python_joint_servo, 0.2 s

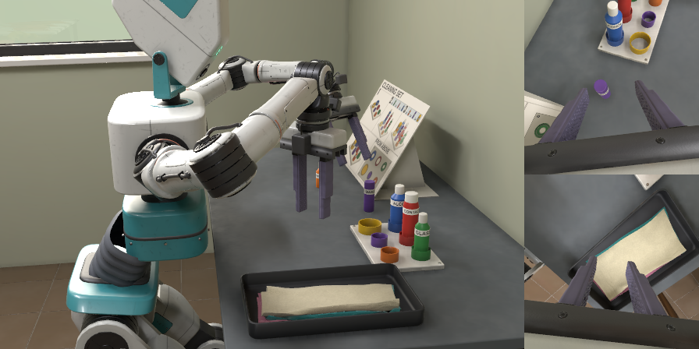R joints 133 67 -103 118 -62 105 14, 341 -297 182, 1 0 -100, 64 -77 0, 48. L joints 109 50 -98 97 -67 62 -18, 539 129 147, 26 -51 -82, -89 -46 0, 75. Torso joints 215. Base. Camera 105 -1471 654, 11 94 -32, 99 -12 -2
right.servo_j([2.328, 1.163, -1.802, 2.067, -1.087, 1.834, 0.236])
right.gripper.move(0.048)
left.servo_j([1.907, 0.869, -1.708, 1.698, -1.171, 1.080, -0.309])
left.gripper.move(0.075)
torso.move(0.215)
base.move(0.000, 0.000, 0.000)

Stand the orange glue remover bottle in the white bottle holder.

right.servo_j([2.339, 1.182, -1.790, 2.108, -1.065, 1.842, 0.266])
left.servo_j([1.910, 1.013, -1.706, 1.768, -1.187, 1.110, -0.322])
